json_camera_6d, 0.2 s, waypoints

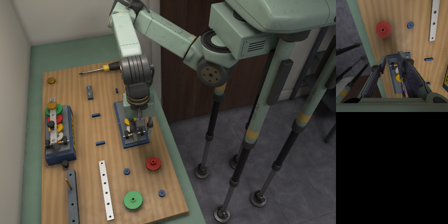R -80 60 865, 0 67 74, -99 8 -8, 29. Base. Camera 791, 1 -67 -74
{"arm": {"position": [-0.080, 0.060, 0.865], "rotation": [0.114, 0.740, -0.663, -0.993, 0.084, -0.077], "gripper": 0.029}, "base": [0.000, 0.000, 0.000]}

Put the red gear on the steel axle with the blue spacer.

{"arm": {"position": [-0.058, 0.108, 0.850], "rotation": [0.113, 0.736, -0.668, -0.994, 0.083, -0.077], "gripper": 0.029}, "base": [0.000, 0.000, 0.000]}
